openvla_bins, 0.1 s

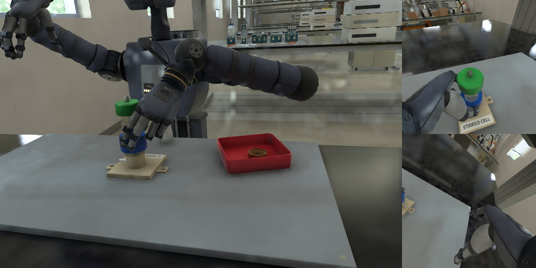R -393 -203 729, 6 94 35, -39 34 -86, 96, tips 15 -12 123, 21 106 124, 4 106 125, -13 107 122, -28 104 102. L -144 8 653, -46 79 40, 18 -36 92, 48, tips 16 -16 125, 24 -79 125, 6 -79 125, -10 -40 62, -21 -40 56. Camera 301, -6 -94 -35

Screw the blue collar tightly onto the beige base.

128 128 128 128 128 128 255 128 128 128 128 128 128 128 128 128 128 128 128 128 128 128 128 128 127 129 157 139 87 127 132 130 128 125 129 128 126 129 128 128 127 128 127 127
